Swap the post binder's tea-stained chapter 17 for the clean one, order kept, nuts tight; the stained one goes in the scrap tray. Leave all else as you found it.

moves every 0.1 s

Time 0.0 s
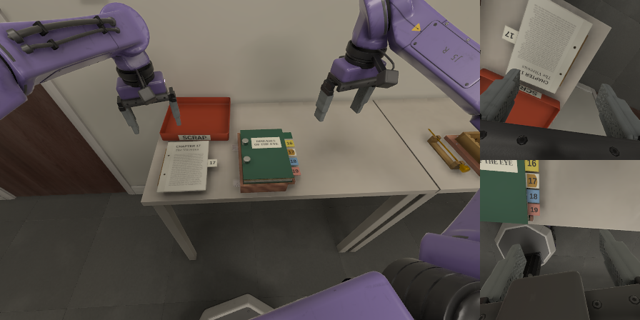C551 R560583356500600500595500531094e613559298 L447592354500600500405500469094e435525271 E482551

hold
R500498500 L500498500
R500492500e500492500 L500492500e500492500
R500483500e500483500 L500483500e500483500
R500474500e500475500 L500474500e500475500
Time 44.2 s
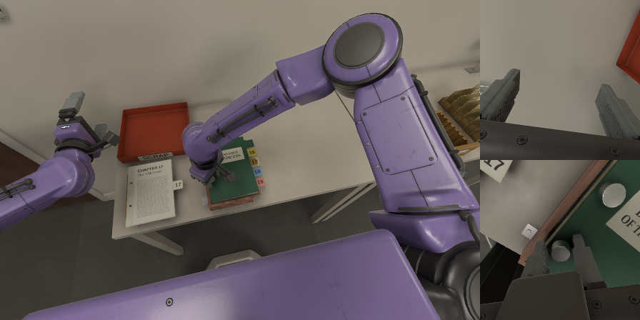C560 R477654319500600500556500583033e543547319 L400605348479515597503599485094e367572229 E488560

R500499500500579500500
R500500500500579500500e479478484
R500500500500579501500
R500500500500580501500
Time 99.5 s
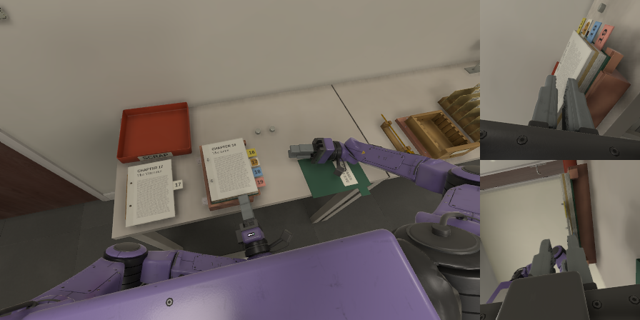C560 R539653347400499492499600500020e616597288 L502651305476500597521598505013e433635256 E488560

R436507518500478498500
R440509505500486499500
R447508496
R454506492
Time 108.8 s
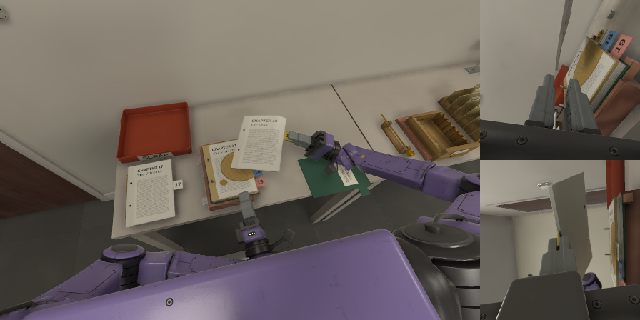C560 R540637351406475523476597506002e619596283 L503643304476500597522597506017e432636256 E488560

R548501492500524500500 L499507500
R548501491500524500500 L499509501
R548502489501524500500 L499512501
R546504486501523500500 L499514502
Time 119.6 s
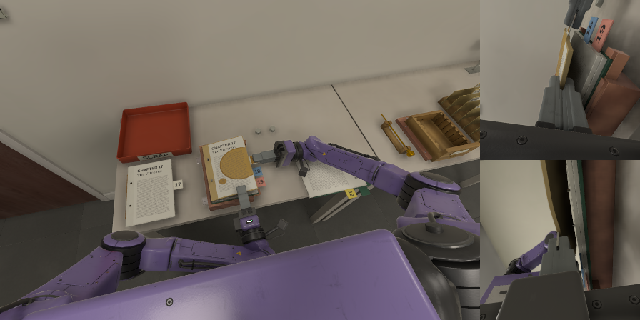C560 R510652337403494476495600499001e604611291 L501653313476500597509600503004e432632262 E488560

R501507500501500498500 L500504500496500513500
R501505500501500498500 L500502500497500512500
R501501500 L500499500498500509500
R501497500 L500495499499500506500
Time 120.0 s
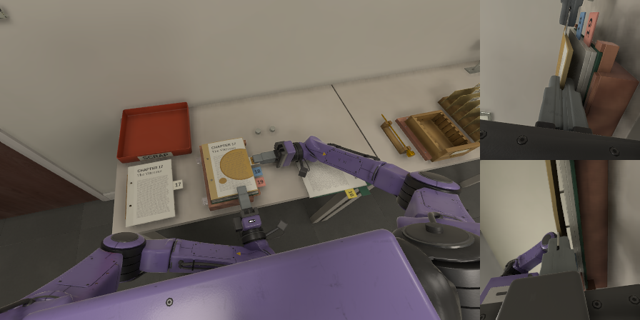C560 R511654337403496476496600499001e604611292 L501653313477500597496600499004e432632262 E488560

R500493500 L499491499
R500490500 L499489499
R500489500 L499488500
R500490500 L499489500
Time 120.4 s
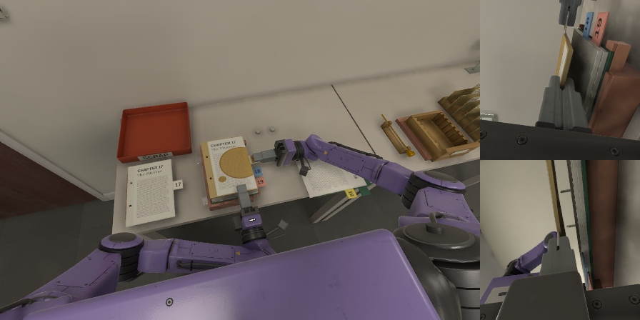C560 R510651337403496476496600499001e605610291 L500650313477501597495600498004e431632261 E488560

R500492500 L499491500
hold
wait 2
L500499500
R501500500
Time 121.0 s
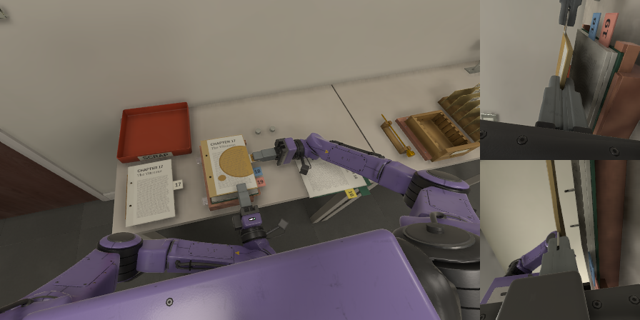C560 R510649337403496477496600499001e606609291 L500649313477501597495600498004e431632261 E488560

hold
L500499499501499501500
R500499500 L500499499502499501500
R500497500 L500498500504499500500
R500494500e502499498 L499496500508500500500
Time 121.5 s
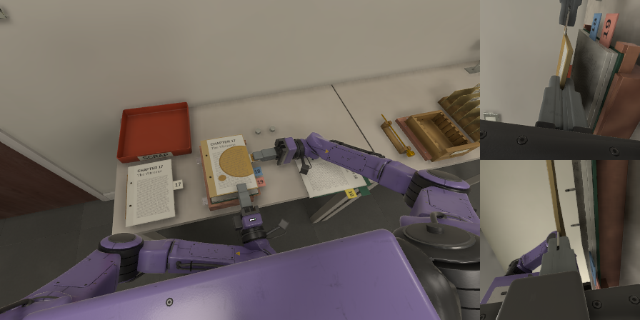C560 R510648337403496476496600499001e606609291 L501648313476498597494600500004e431632261 E488560

R500492500500500499500e503498497 L499494500511500499500
R500490500 L499493500514500500500
R501490500 L500492500515500499500
R501492500 L500493500513500500500
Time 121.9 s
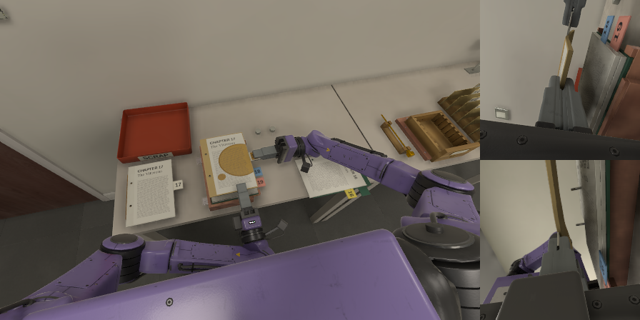C560 R510645337403497476497600499001e607608291 L500647313477485596495599514004e432633261 E488560

R501495500 L500494500510500499500
L500496500507500500500
R501500500501500499517
hold
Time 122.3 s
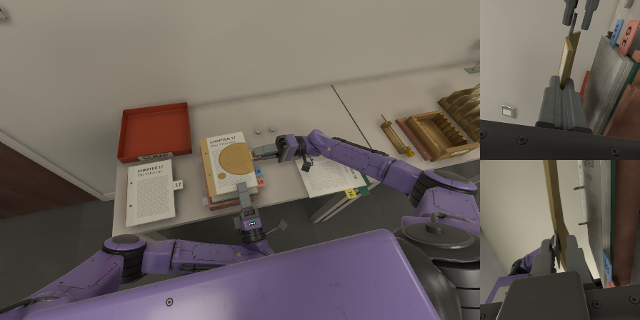C560 R511644337403497476497600499018e608607291 L500646313477478595495598521004e433633261 E488560

hold
hold
R500500500500500500500
R504500501
R510501502 L499499500
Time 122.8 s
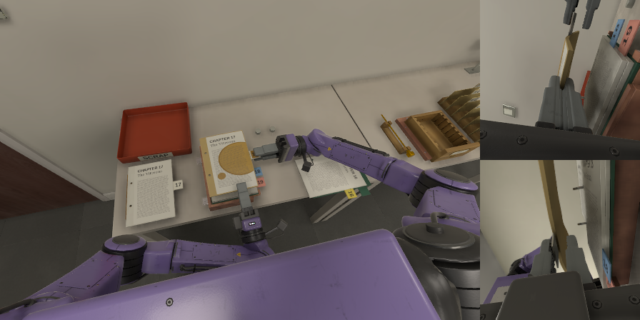C560 R511644337403497476497600499018e608607291 L500646313477478595495598521004e433633260 E488560

R520502504500501500500 L496497501499500500500
R529503504500503500504 L491494502498500500500
R535504500500507500500 L482490505497500499500
R538504495500512500500 L473486508496500499500
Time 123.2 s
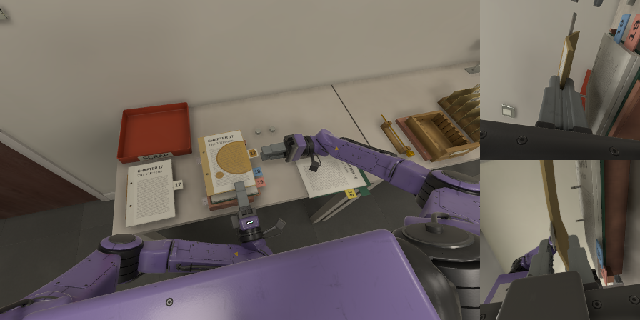C560 R519645339402497479497600499022e611605289 L498644314477480595495598519004e430632261 E488560

R539503488500517500500 L465485512495500499500
R540503483500521499500 L459487517495500499500
R540503481500523499500 L453493524495500499500
R540503481500523499500 L448498531495501499500
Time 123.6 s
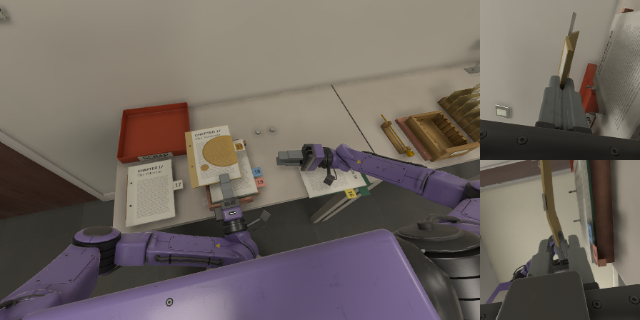C560 R530646335400498496498600500022e622595279 L488641318477485596496599514004e417627265 E488560

R540503481500523500500 L444502537495501499500
R541503480500523500500 L442504539495501499500
R541503480500524500500 L441505540495501499500
R542504479500524500500 L441506539495501498500
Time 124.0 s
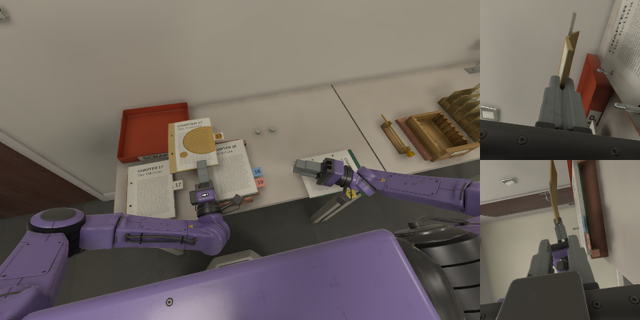C560 R545647328403498526498600500022e628582272 L468641330479491597498600508004e403613271 E488560

R543503480500524500500 L441506539495501499500
R544503480500525500500 L441506539494501499500
R544503480500525499500 L442506539494501499500
R544503479500525499500 L443505538494501499500
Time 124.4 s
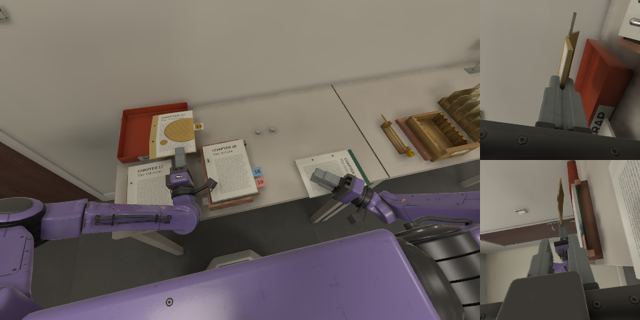C560 R559648322414499551499600500022e630572270 L449643343480497598499600503004e391600271 E488560

R544503479500524499500 L444506537495501498500e475475487
R545503479500524500500 L445506536494501498500e478478487
R545503479500524500500 L451507532491501498500e481480487
R545504478500525500500 L460507526488501498500
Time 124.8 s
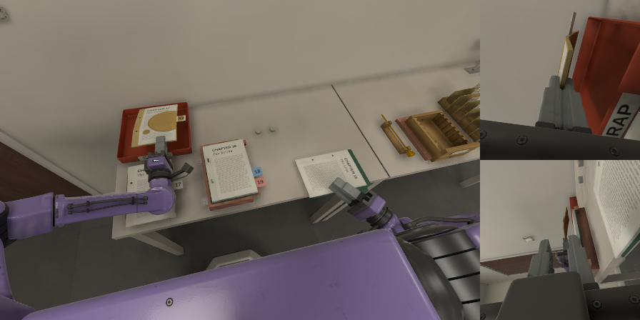C560 R573649315430500572500600500022e630567269 L431645355482504598501600496004e384591267 E488560

R543505479500525500500 L472508517484500497500
R542507480500524500500 L482510510480500497500
R537513484500524500500 L490513504479500497500
R533520488500524500500 L494516502479500497500
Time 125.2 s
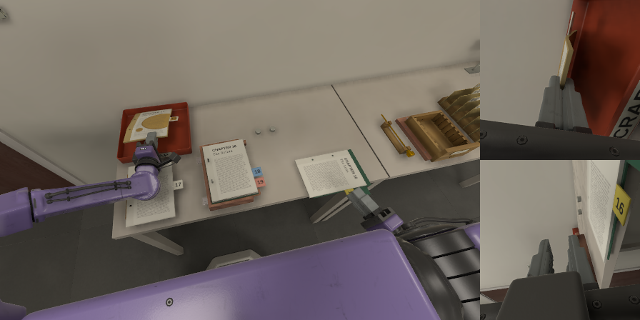C560 R587651309452500588500600500022e630569267 L424648360483524595504597476004e380585265 E488560

R527527492500522500500 L498519500480500496500
R522532495500520501500 L499521500481500496500
R515535497500515501500 L500522499482500496500
R509535498500510501500e496536492 L500522499484500497500
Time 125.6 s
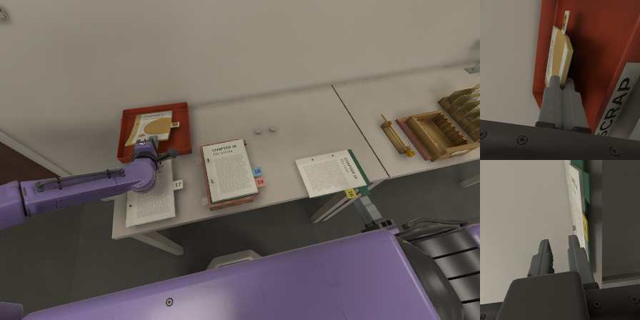C560 R595660306473500596500600500022e630580266 L423655360484545588508590456004e380582266 E488560

R504529499500505500500e496529493 L501518499487500498500
R502521499 L500513499490500499500
R501512500 L500507499494500499500
hold
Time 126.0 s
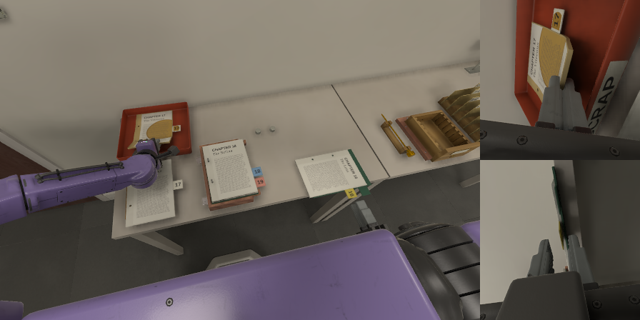C560 R596668306477500597500600500022e629588264 L423659359485555582510583445004e381581267 E488560

hold
hold
hold
L500500500500500500510
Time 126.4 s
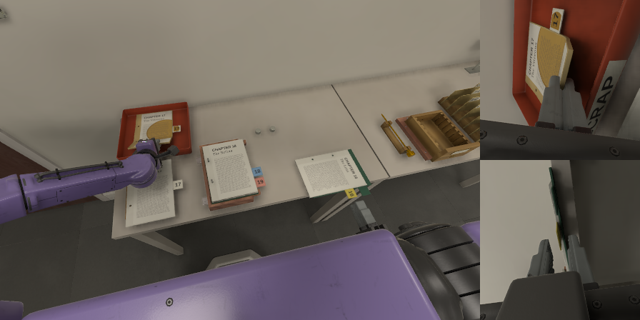C560 R596669306477500597500600500022e629588264 L423660359485556581510583445004e381581267 E488560

L500500500500500500509
hold
hold
L500499499
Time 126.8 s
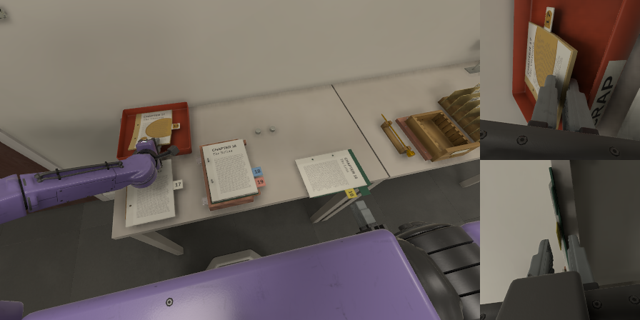C560 R596669306477500597500600500022e629588264 L423660359485556581510583445013e381581267 E488560

L500498497
L501495493
L502492488
L503488482
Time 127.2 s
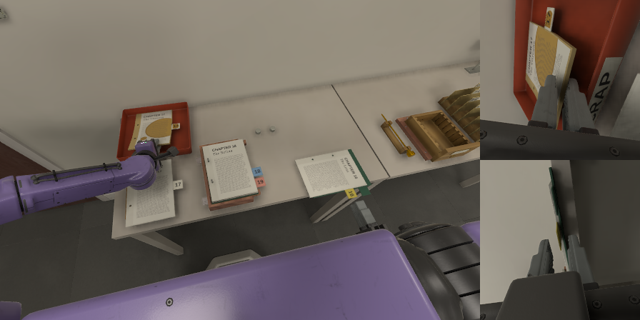C560 R596669306477500597500600500022e629588264 L423658357485556581510583445013e380580266 E488560

L504484477
L505481469501500500505
L506481460503500501500e485495476
L507483450507499502500e486503473
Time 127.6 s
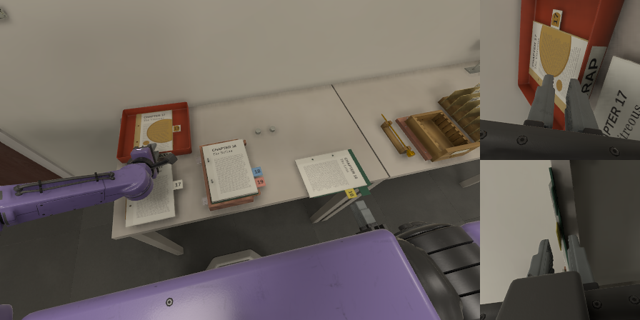C560 R596669306477500597500600500022e629588264 L425653349486555582510583445018e376577261 E488560

L507488444511499503500
L508493439515498503500
L508496437517498503500
L508496435518498503500
